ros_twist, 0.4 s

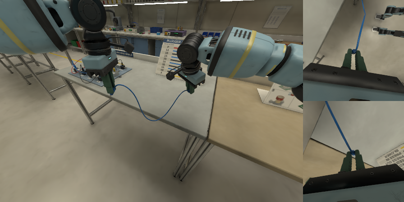R 617 -196 147, 21 -30 -93, 90 43 7, 12. L 524 142 220, -3 -1 -100, -99 12 3, 12. Base. Head -1 41. Camera 213 -1 426, 76 -1 -65, -1 -100 0

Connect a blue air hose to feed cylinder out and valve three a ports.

right_twist: {linear: {x: -0.084, y: 0.142, z: 0.119}, angular: {x: 0.60, y: 0.25, z: -0.11}}
right_gripper: {position: 0.000}
left_twist: {linear: {x: 0.064, y: 0.073, z: 0.006}, angular: {x: -0.40, y: 0.07, z: -0.14}}
left_gripper: {position: 0.000}
cmd_vel: {linear: {x: 0.000, y: 0.000}, angular: {z: 0.000}}
head: {pan: 0.00, tilt: 0.00}
